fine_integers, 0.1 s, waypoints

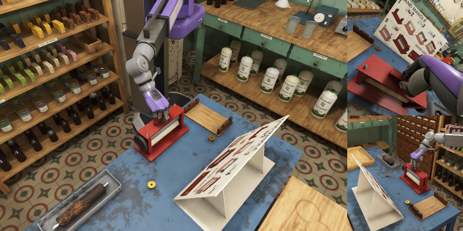R 355 -611 146, 3 0 -100, 97 -25 3, 7, tips 14 36 121, 24 57 122, 6 58 123, -7 28 64, -17 31 56. Base. Camera 737 -1162 852, -35 60 -72, 85 53 2
35521,-61148,14550,24641,19180,296,687,1394,3601,12097,2363,5730,12180,612,5845,12268,-749,2843,6381,-1688,3066,5617,0,0,0

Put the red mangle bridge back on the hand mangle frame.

35497,-61124,14476,24504,19373,284,166,1394,3502,12097,2369,5739,12182,618,5854,12271,-770,2871,6273,-1646,3063,5669,-4,65,1
